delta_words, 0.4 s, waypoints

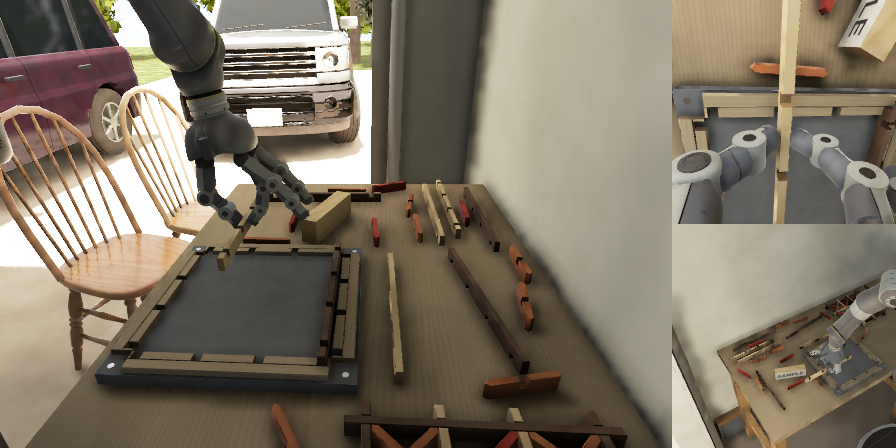R -168 299 653, 17 98 -1, 98 -17 -7, 6, tips 0 -15 176, 30 108 169, 0 14 178, -30 108 169. Base. Camera 396, -1 44 90, 100 3 0

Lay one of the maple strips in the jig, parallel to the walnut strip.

R left 4 down 5 near 102 tipleft 1 close 6t500505499i500500500m500493498r500501500 B500500500
